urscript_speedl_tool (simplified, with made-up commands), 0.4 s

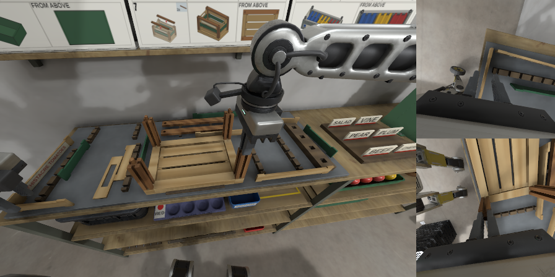R 92 256 228, 0 100 0, -12 0 99, 9. L -470 351 138, -19 98 -2, -11 0 99, 29. Base. Camera 426, 0 70 71, 100 0 0

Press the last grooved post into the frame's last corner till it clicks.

right: speedl(in_tool([0.001, 0.001, 0.015, 0.00, 0.01, 0.02]), a=5)
right: rq_move(195)
left: speedl(in_tool([0.000, 0.000, 0.000, 0.00, 0.00, 0.00]), a=5)
left: rq_move(187)
set_base([0.000, 0.000, 0.000])
